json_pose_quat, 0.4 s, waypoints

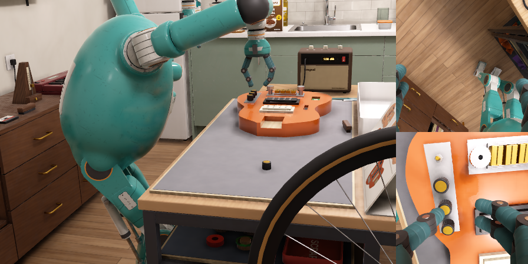R 445 -87 974, 5 -2 -100, 89 -45 6, 37, tips 0 -30 149, 12 24 147, -12 23 147. L 289 453 1055, 0 0 -100, 34 -94 0, 126, tips 0 75 145, 12 -74 147, -12 -74 147. Base. Camera -38 -1761 1324, 15 95 -29, 99 -17 -4
{"right": {"position": [0.445, -0.087, 0.974], "rotation": [0.023, 0.852, 0.522, 0.015], "gripper": 0.037, "thumb": [0.000, -0.030, 0.149], "index": [0.012, 0.024, 0.147], "middle": [-0.012, 0.023, 0.147]}, "left": {"position": [0.289, 0.453, 1.055], "rotation": [0.002, 0.985, 0.175, 0.001], "gripper": 0.126, "thumb": [0.000, 0.075, 0.145], "index": [0.012, -0.074, 0.147], "middle": [-0.012, -0.074, 0.147]}, "base": [0.000, 0.000, 0.000]}

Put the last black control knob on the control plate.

{"right": {"position": [0.407, -0.235, 0.977], "rotation": [0.022, 0.727, 0.687, 0.018], "gripper": 0.034, "thumb": [0.000, -0.027, 0.146], "index": [0.012, 0.025, 0.147], "middle": [-0.012, 0.025, 0.147]}, "left": {"position": [0.289, 0.452, 1.055], "rotation": [0.001, 0.985, 0.174, 0.001]}}
